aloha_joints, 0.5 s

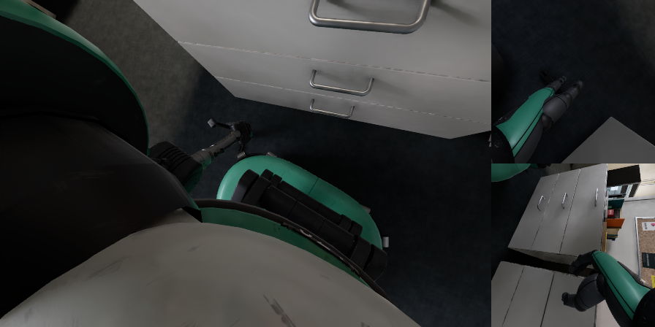R joints 71 144 -90 128 15 43 -4, 361 -470 663, 69 -19 -70, 26 97 0, 42, tips 15 18 125, 24 75 125, 6 76 125, -10 40 66, -22 39 60. L joints 16 7 -2 43 -38 -24 -129, 299 375 93, 71 38 -60, 67 -7 74, 48, tips 68 -88 87, 35 -146 93, 6 -157 97, -23 -148 93, -49 -122 85. Torso joints 8. Base. Head 34 63. Camera 246 36 950, -13 26 -96, 49 -83 -29
[0.277, 0.121, -0.035, 0.742, -0.663, -0.421, -2.257, 0.50, 0.068, -0.088, 0.087, 0.035, -0.146, 0.093, 0.006, -0.157, 0.097, -0.023, -0.148, 0.093, -0.049, -0.122, 0.085, 1.245, 2.520, -1.569, 2.232, 0.254, 0.757, -0.066, 0.44, 0.015, 0.018, 0.125, 0.024, 0.075, 0.125, 0.006, 0.076, 0.125, -0.010, 0.040, 0.066, -0.022, 0.039, 0.060, 0.008, 0.000, 0.000, 0.000, 0.599, 1.098]

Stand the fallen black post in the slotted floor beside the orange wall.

[0.301, 0.114, -0.029, 0.696, -0.701, -0.408, -2.216, 0.50, 0.068, -0.088, 0.087, 0.035, -0.146, 0.093, 0.006, -0.156, 0.098, -0.023, -0.148, 0.093, -0.049, -0.124, 0.081, 1.245, 2.519, -1.568, 2.232, 0.254, 0.757, -0.066, 0.44, 0.015, 0.018, 0.125, 0.024, 0.075, 0.125, 0.006, 0.076, 0.125, -0.010, 0.040, 0.066, -0.022, 0.039, 0.060, 0.008, 0.000, 0.000, 0.000, 0.598, 1.098]
